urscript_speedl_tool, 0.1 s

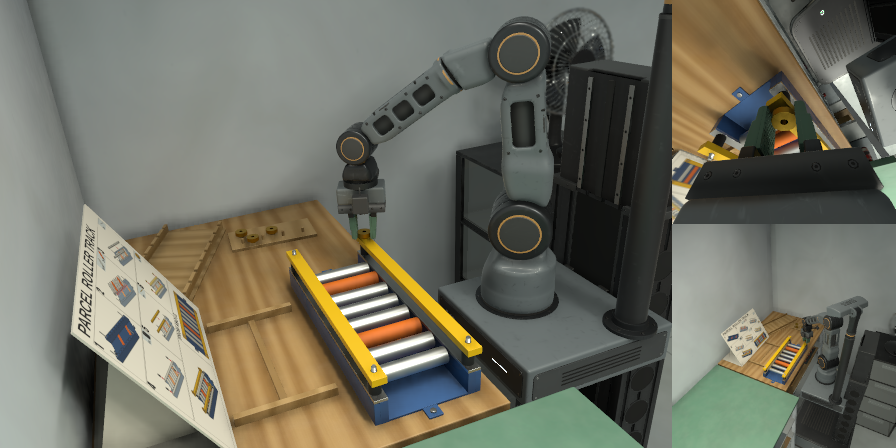R 19 517 1083, 1 100 0, 99 -1 -10, 27. Base. Camera 616, -3 42 91, 100 8 0

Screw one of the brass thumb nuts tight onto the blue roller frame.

speedl(in_tool([0.000, 0.000, -0.005, 0.00, 0.00, 0.34]), a=5)
rq_move(255)
set_base([0.000, 0.000, 0.00])
